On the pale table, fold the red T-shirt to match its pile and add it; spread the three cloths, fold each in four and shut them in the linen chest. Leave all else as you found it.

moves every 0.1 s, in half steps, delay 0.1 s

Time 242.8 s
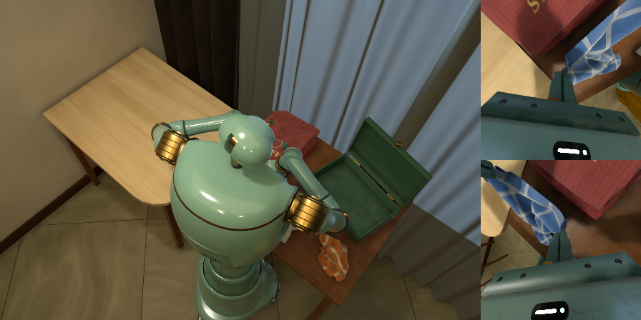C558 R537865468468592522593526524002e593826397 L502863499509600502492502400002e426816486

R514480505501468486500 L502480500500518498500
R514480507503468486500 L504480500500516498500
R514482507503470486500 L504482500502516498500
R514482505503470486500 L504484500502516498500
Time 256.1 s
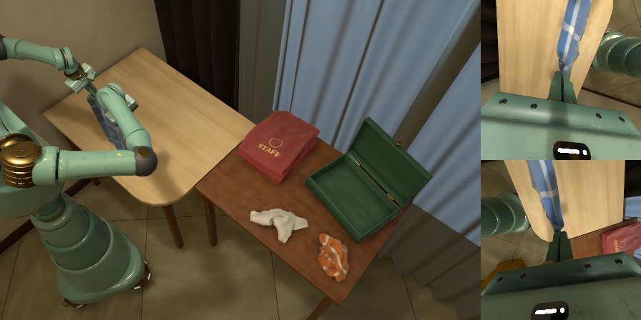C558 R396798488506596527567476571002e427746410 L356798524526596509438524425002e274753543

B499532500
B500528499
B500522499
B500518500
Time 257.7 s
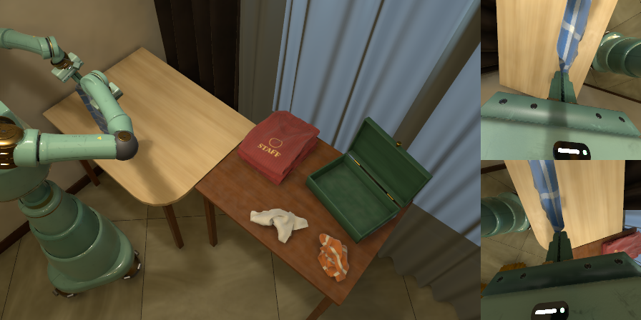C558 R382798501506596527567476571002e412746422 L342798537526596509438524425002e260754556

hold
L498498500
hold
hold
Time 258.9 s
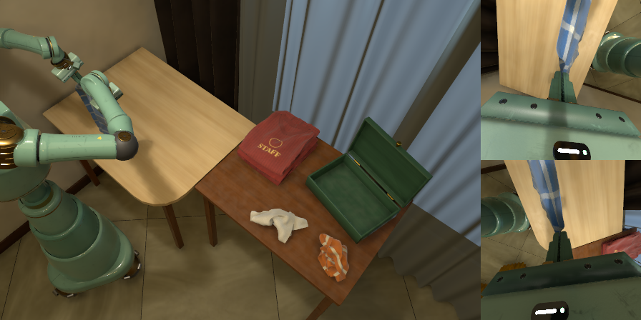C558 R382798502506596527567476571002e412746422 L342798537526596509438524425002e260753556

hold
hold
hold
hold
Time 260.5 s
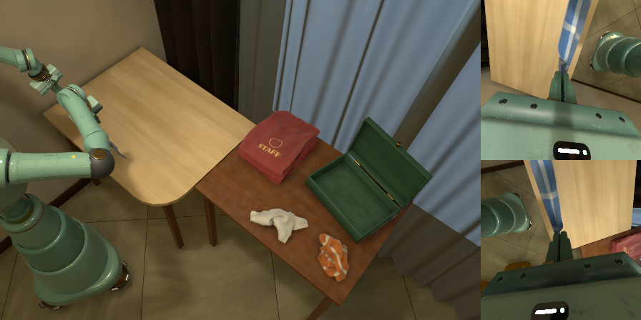C558 R364798483506596527566476571002e395746404 L324798518527596509439524425002e242753537

B470501501
B485500500
hold
hold
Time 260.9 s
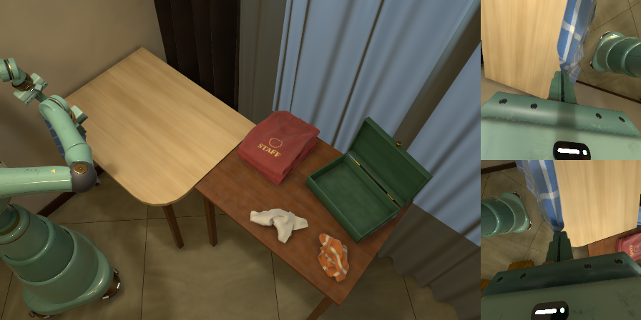C558 R354797473506596528566475571002e386746395 L314797508527596509439525425002e233753527

hold
hold
hold
R498498498
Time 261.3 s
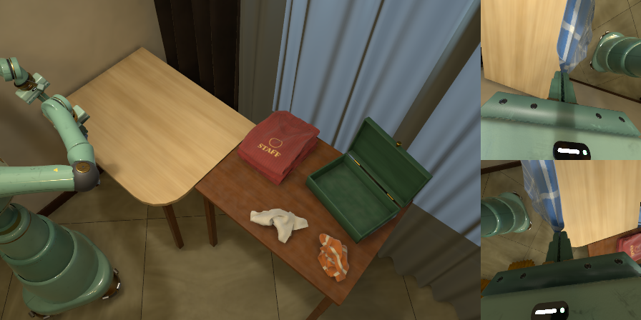C558 R355798474505596527566476571002e386746395 L315798509526596509439524425002e233753527

hold
hold
hold
L498498498
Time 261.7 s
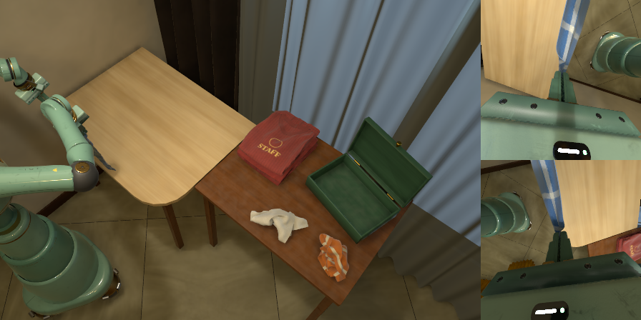C558 R355798474505596527566476571002e386746395 L315798509526596509439524425002e233753527

R498502498 L498502498
R498512500498500500500 L498512502498500502500
R496526502496500502500 L494526504498500504500
R492540504494500502500 L492540504496502506500
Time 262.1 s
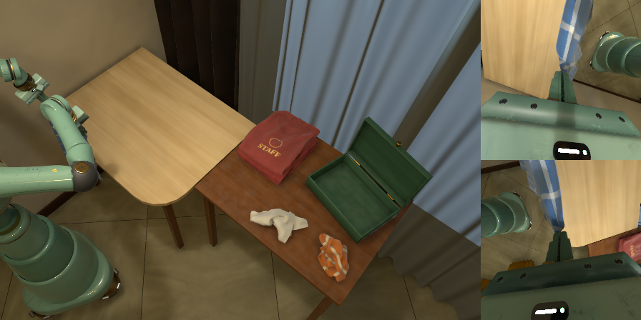C558 R355799474505596527566477571002e386746395 L315799509526596509439523425002e233754527

R490550504492500502500 L490550504494502508500
R488556505490500504500 L488556507494502508500
R490556504490500504500 L488556507496502508500
R490556504492500502500 L488556507496502508500
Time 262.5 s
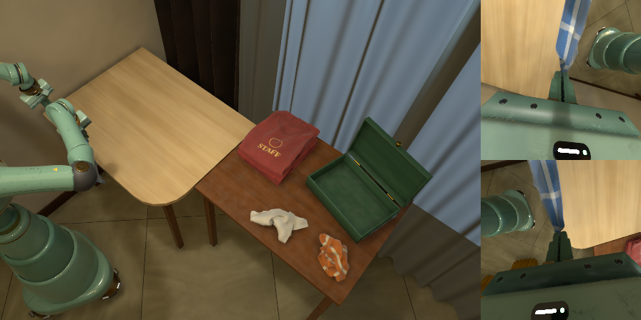C558 R353811475502598520567484573002e382753399 L313811510520598504436516425002e232759525

R490552504492500502500 L490552506496502506500
R492540502494500502500 L492540504496500504500
R494526502496500502500 L492526502498500504500
hold
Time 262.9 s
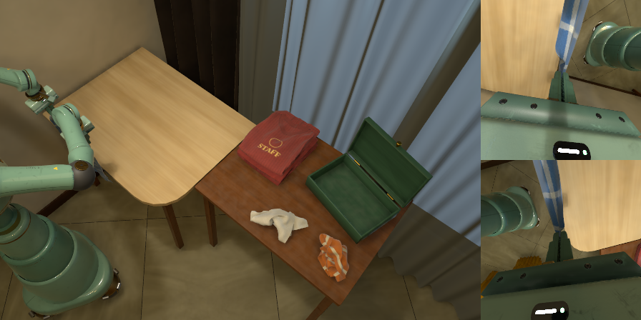C558 R351821476500599515567489574002e379757402 L311821512516599501435511425002e232762523

hold
hold
hold
R500502498 L498502500
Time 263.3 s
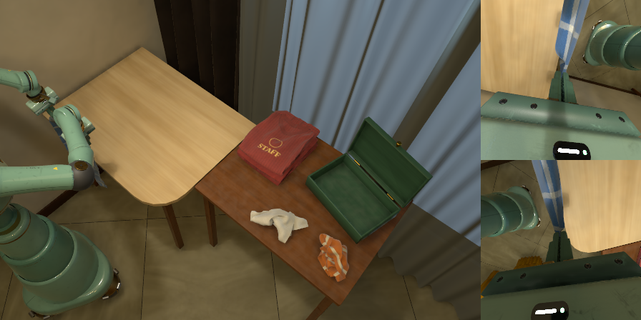C558 R351822476499599515567489573002e379757402 L311822512515599501435511425002e232762523

R500508498e500508500 L500508500e502508500
R500516498e500518500 L500516500e502516502
R502526500e502526502 L498524500e502524504
R502534500e502534502 L498534500e500532504
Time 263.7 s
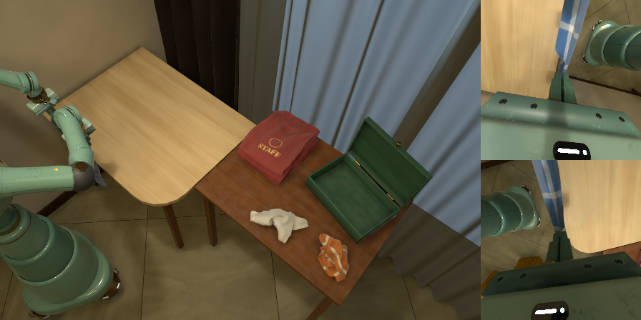C558 R351824476499599515567489574002e379759402 L311824512515599501435511425002e232764523

R500542500e502542502 L500542500e502538504
R500548498e500546500 L500548500e502542502
R500554498e498548500 L498552500e502544500
R500548498e500544502 L498548500e500542500
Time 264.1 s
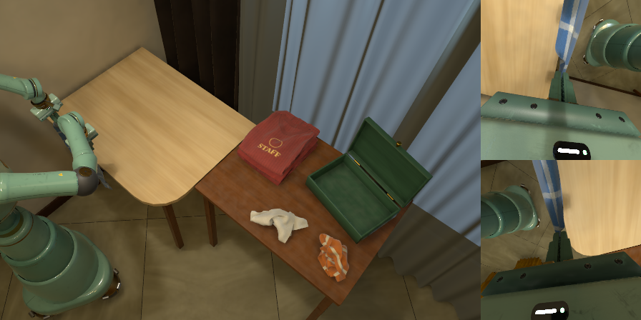C558 R351833476499599515567489574002e379768402 L311833512515599501435511425002e232772523

R500542498e502540502 L498542500e502540502
R500536500e504538502 L498536500e502536504
R500538500e502540502 L500538500e502538504
R500538498e504540502 L500538500e502538504
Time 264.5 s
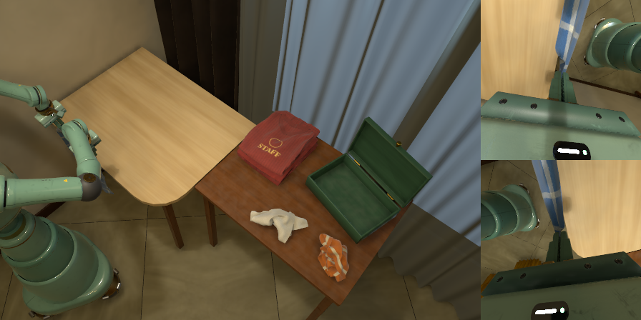C558 R351843476499599515567489574002e379777402 L311843512515599501435511425002e232781524

R500540498e504542502 L498540500e502540504
R500540500e504540502 L498538500e500540504
R500542500e502542502 L498542500e502540504
R500538498e504540502 L498540500e502538504
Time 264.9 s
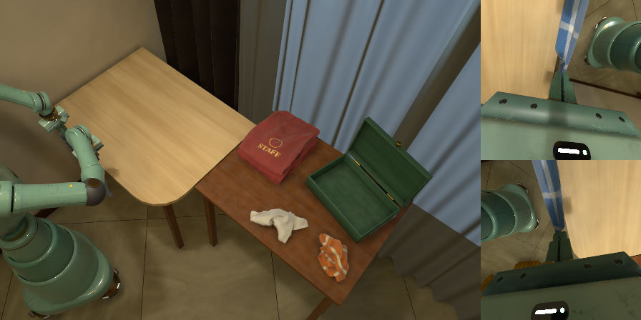C558 R351853476499599515567489574002e380788403 L311853512515599501435511425002e232792525

R500538498e504540502 L498538500e502540504
R500540498e504542502 L500540500e502540504
R500540498e504540502 L500538500e502540506
R502540498e506542504 L498540500e502540506
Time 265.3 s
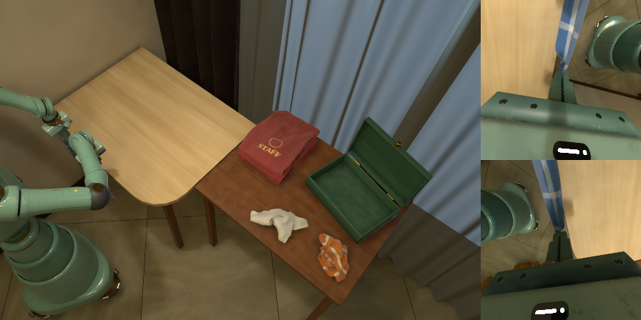C558 R351862476499599515567489573002e381797403 L311862512515599501435511425002e233801525

R502540500e506542504 L498540500e502542506
R500540500e506542504 L498540500498500502500e502542506
R500542498e506542504 L500540500e502542506
R500542498e506544504 L500542500e502542506
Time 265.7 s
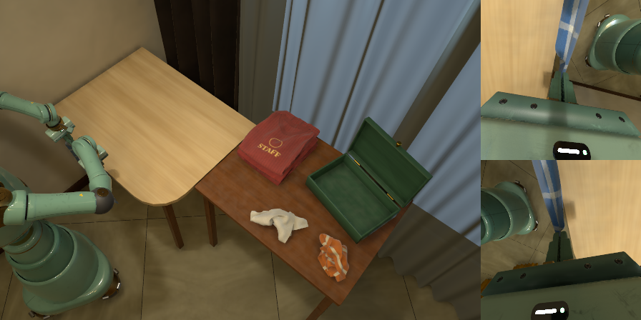C558 R351869476499599515567489574002e382804404 L311869512515599501435510425002e233808526

R500540500e506542504 L498540500e500540508
R500540500e506542504 L498540500e500540508
R500538498e506542504 L500540500e502540508
R500536498e508540504 L500536500e502538510
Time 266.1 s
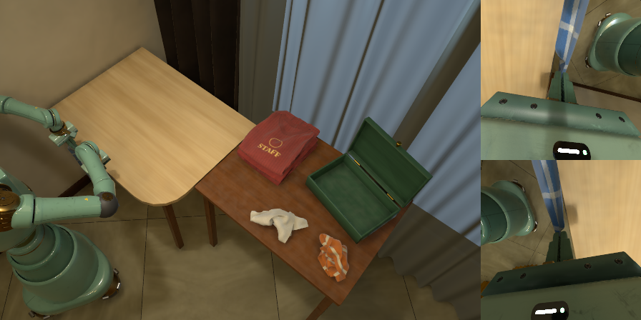C558 R351880476499599515567489574002e383816404 L311880512515599500435510425002e233819528

R500528500e510536506 L498528500502500500500e501534512
R500520500e510528506 L498520500e500526510
R500510500e506512504 L500508500e502512506
R502504498 Le502500502
